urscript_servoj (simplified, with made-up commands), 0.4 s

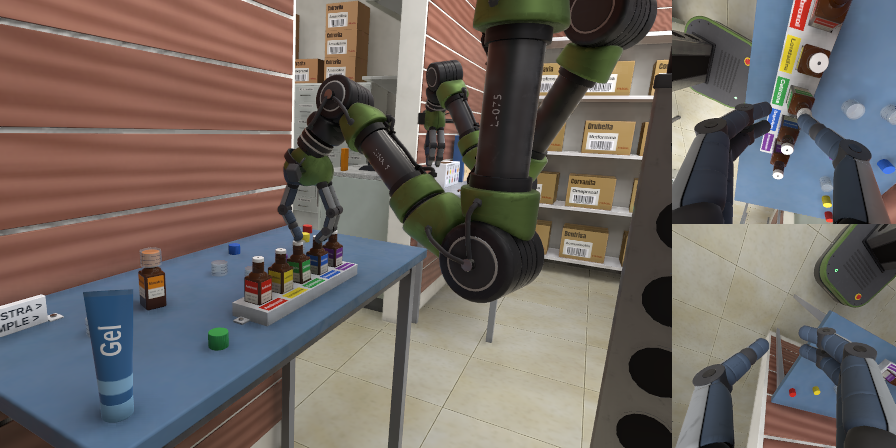R joints 15 22 123 -18 -111 -162, 510 -365 1003, -5 5 -100, -71 70 7, 33, tips 0 -25 146, 12 24 146, -12 24 146. L joints -5 -8 139 -16 -97 -160, 401 219 902, -6 -2 -100, 92 38 -6, 29, tips 0 24 147, 12 -22 146, -12 -22 147. Torso joints 567. Base. Camera -155 765 1091, 66 -72 -22, -73 -68 4
right: servoj([0.2640, 0.3792, 2.1406, -0.3139, -1.9387, -2.8231])
right: rq_move(189)
right: set_thumb([0.000, -0.025, 0.146])
right: set_index([0.012, 0.024, 0.146])
right: set_middle([-0.012, 0.024, 0.146])
left: servoj([-0.0820, -0.1373, 2.4248, -0.2745, -1.6989, -2.7900])
left: rq_move(197)
left: set_thumb([0.000, 0.024, 0.147])
left: set_index([0.012, -0.022, 0.146])
left: set_middle([-0.012, -0.022, 0.147])
set_torso([0.567])
set_base([0.000, 0.000, 0.0000])

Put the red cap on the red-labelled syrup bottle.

right: servoj([0.0689, 0.4709, 1.9634, -0.4058, -1.8906, -2.6882])
right: rq_move(188)
right: set_thumb([0.000, -0.026, 0.146])
right: set_index([0.012, 0.025, 0.147])
right: set_middle([-0.012, 0.025, 0.147])
left: servoj([0.0337, -0.1028, 2.4855, -0.3405, -1.8205, -2.7407])
left: rq_move(182)
left: set_thumb([0.000, 0.027, 0.146])
left: set_index([0.012, -0.025, 0.147])
left: set_middle([-0.012, -0.025, 0.147])
set_base([0.000, 0.000, 0.0001])
